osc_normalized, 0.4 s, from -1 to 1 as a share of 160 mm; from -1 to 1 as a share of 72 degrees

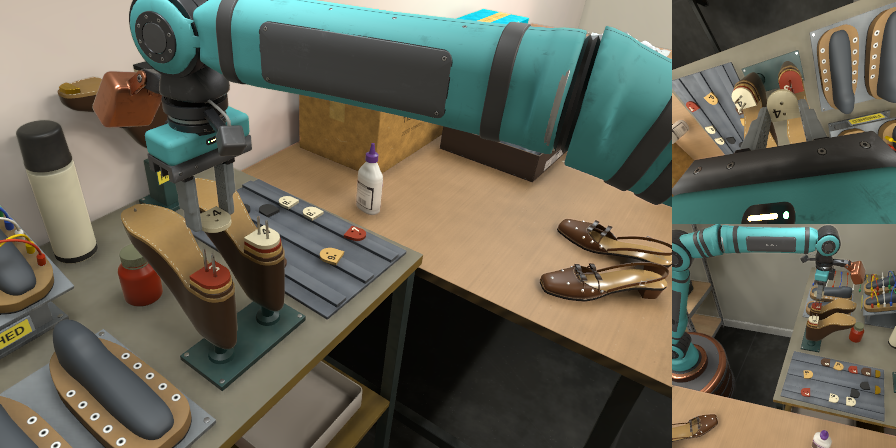R 821 -75 252, 0 -1 -100, 35 94 -1, 40. Base. Camera 489 389 622, 27 -77 -57, -93 -35 3

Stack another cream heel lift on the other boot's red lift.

[0.008, 0.023, -0.090, 0.000, 0.001, 0.009, 0.44, 0.000, 0.000, 0.000]
